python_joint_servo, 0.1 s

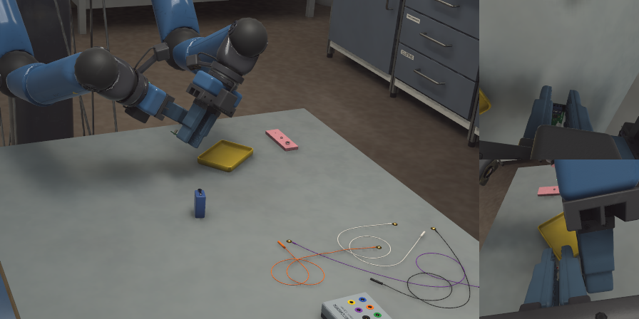R joints -8 28 88 57 -102 114, 564 41 120, -6 82 -57, 100 8 0, 9. L joints -6 31 88 36 -108 25, 602 39 90, 4 -57 -82, 6 -82 57, 19. Torso joints 630. Camera 1808 -675 741, -74 51 -44, 54 84 6
right.servo_j([-0.147, 0.485, 1.543, 0.994, -1.772, 1.988])
right.gripper.move(0.009)
left.servo_j([-0.097, 0.541, 1.533, 0.632, -1.884, 0.429])
left.gripper.move(0.019)
torso.move(0.630)

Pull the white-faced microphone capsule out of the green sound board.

right.servo_j([-0.151, 0.489, 1.541, 0.994, -1.771, 1.991])
right.gripper.move(0.007)
left.gripper.move(0.011)
